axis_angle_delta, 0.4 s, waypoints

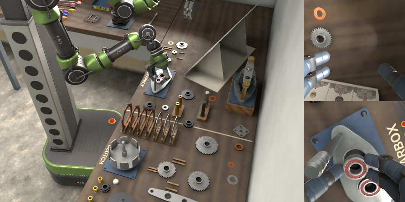R 476 -105 873, -2 1 -100, -81 59 3, 26, tips 0 -22 144, 12 21 146, -12 22 146. L 619 316 977, 0 0 -100, 42 91 0, 67, tips 0 43 145, 12 -42 147, -12 -42 147. Base. Camera 548 -1189 1863, -7 69 -72, 100 9 -1

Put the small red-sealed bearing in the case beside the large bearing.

right position: 0.0 -0.1 -0.8; rotation: 0.95 -0.18 0.25 0.1; gripper: 1.1; thumb: 0.0 1.6 -0.6; index: 0.0 -1.2 -0.4; middle: 0.0 -1.3 -0.4
left position: 0.0 0.0 0.0; rotation: 0.20 0.01 0.98 0.1; gripper: 6.7; thumb: 0.0 0.1 0.0; index: 0.0 0.0 0.0; middle: 0.0 0.0 0.0
base: 0.0 0.0 0.0
